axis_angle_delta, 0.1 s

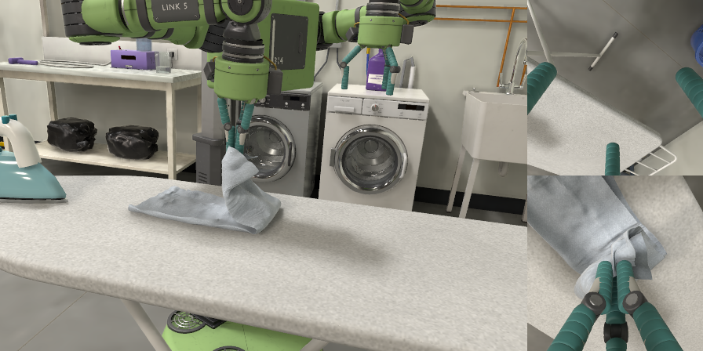R 335 -411 993, -10 4 -99, -29 95 7, 5. L 406 -76 1071, 0 0 -100, 0 100 0, 102. Camera 809 -921 1177, -60 74 -31, 77 64 4

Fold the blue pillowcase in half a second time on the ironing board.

right position: -5.1 -2.2 -3.4; rotation: 0.46 0.89 0.04 0.3; gripper: 0.0
left position: 0.0 0.0 0.0; rotation: 0.06 -1.00 -0.04 0.1
